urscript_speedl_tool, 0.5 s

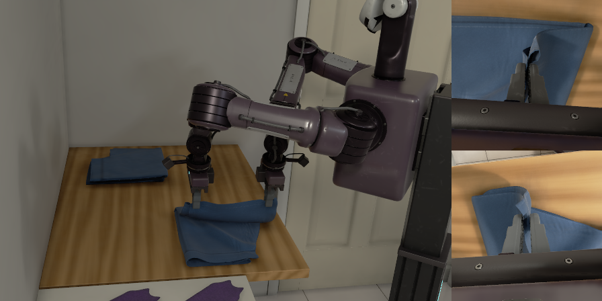R 166 716 1407, -2 99 14, 17 15 -98, 9. L -47 716 1370, -2 99 14, -17 -14 98, 4. Base. Camera 813, 2 37 93, 100 -6 0

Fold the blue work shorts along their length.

speedl(in_tool([0.000, 0.018, 0.003, 0.03, 0.00, 0.02]), a=5) # right
rq_move(244) # right
speedl(in_tool([0.000, -0.018, 0.002, -0.03, 0.00, 0.02]), a=5) # left
rq_move(255) # left
set_base([0.000, 0.000, 0.000])
